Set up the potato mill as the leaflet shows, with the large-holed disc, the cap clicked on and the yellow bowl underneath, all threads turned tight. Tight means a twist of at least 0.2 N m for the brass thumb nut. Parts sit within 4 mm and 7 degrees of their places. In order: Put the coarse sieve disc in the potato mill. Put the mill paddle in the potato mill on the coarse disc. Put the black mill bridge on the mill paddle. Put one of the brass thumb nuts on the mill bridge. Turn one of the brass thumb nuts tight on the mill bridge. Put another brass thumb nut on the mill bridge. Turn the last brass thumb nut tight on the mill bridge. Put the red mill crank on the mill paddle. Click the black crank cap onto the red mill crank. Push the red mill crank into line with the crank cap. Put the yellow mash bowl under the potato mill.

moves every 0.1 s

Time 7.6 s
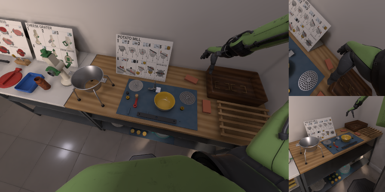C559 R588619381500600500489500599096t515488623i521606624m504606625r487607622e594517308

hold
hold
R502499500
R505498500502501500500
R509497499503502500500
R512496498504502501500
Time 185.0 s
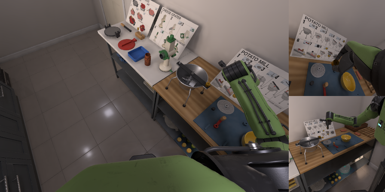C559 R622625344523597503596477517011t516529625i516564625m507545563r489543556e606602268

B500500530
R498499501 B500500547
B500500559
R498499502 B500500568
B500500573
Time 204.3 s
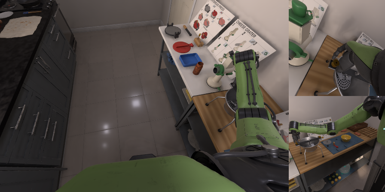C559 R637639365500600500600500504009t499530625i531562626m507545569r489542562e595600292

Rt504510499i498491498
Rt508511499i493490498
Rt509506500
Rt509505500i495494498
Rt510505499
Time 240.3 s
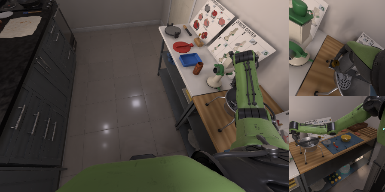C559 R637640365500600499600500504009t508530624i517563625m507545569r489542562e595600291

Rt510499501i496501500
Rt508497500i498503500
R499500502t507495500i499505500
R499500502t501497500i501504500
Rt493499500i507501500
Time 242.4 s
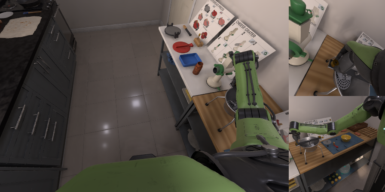C559 R637640365500600499600500504009t510530624i516563625m507545569r489542562e595600292

Rt506501500i499500500
Rt507495500i499505500
R498499502i499505500
Rt503497500
Ri500502500
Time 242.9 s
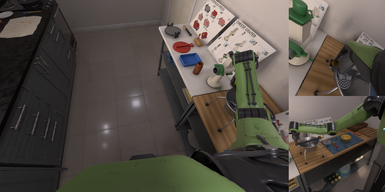C559 R637640365500600500600500504016t517525624i515568625m507545569r489542562e595600291

R501500499i501501500
Ri500499500
Ri499500500m500500501r500500501
Rt499500500i500501500m499500502r501499504
Ri500501500
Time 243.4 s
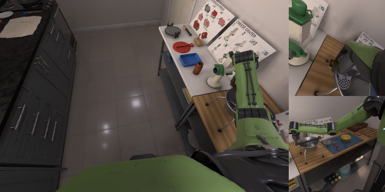C559 R637640365500600500600500504018t516524624i515569625m506545570r490541564e595600291

Rt499498500i500502500m499500502
hold
R500500500
R500501500m500499501
hold
R499501500m500499501
Rm500499501
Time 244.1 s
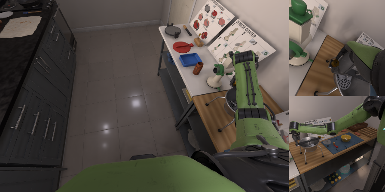C559 R637640365500600500600500504020t515522624i515571625m506544573r490541566e595600291

hold
R500501500m500500501
Rm500500501
hold
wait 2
R500501500
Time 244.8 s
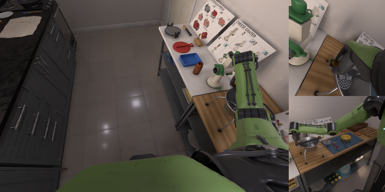C559 R637641365500600500600500504020t515522624i515571625m506544574r490541566e595600291

hold
hold
R499500500
hold
hold
R500500500
hold
hold
R499500501
hold
R499500501500500500500
R500500500
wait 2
R500499500
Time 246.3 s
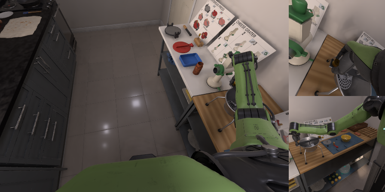C559 R637641365500600500600500504020t515522624i515571625m506544574r490541566e595600291

R499498500
R499497500
hold
R500498500
R500498500
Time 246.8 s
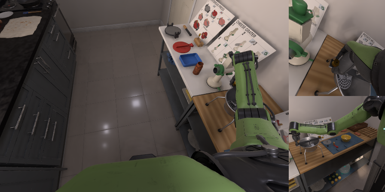C559 R637640365500600500600500504020t515522624i515571625m506544574r490541566e595600291

hold
R500499500
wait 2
Rt500505500i500495500
hold
Rt500505500i500495500
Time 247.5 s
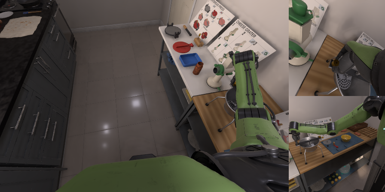C559 R637640365500600500600500504014t515526624i515567625m506544574r490541566e595600292

Rt500505500i500495500
Rt500504500i500495500
Rt500501500i500499500
Rt501505498i501494498m500500499
Rt501510497i502490497m500500497r500500497
Rt501513496i502487496
Rm500500497r500500497
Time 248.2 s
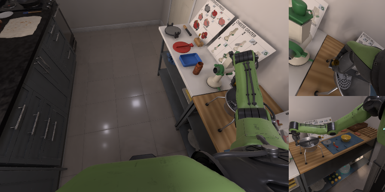C559 R637640365500600500600500504010t515529624i516564625m506544572r490541563e595600291

Rm500500497r500500497
Rm500500497
Rm500500497r500500497
hold
Rm500500497r500501497
hold
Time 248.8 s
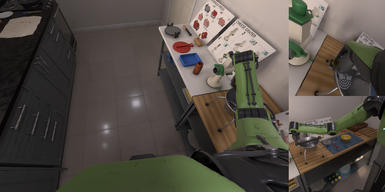C559 R637640365500600500600500504010t515529624i516564625m506544567r490541559e595600291

Rm500500497r500501498
hold
Rm500501498r499501499
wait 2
Rt501508498i501492498
Rt500502500i500498500
Rt500499500i500501500
Rt500498500i500502500
Rt500497500i500503500
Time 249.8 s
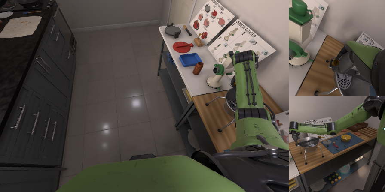C559 R637640365500600500600500504014t515527624i515567626m506545563r489543556e595600291

Rt500496500i500504500
Rm500499502r501499502
Rt500497500i500503500m500499505r501499505
Rm500498507r500499505
Rm500499507r500499506
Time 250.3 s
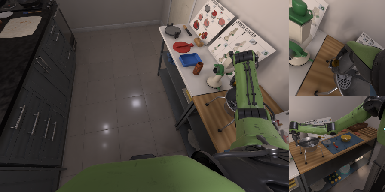C559 R637640365500600500600500504019t515523624i515571626m506543569r490541561e595600292

R500500500499499500500m500500505r500499505
R500500500498497500500m500500502
R499500501497494500500m500501502
R499500501496492499500
R500499501495489499500r500500501
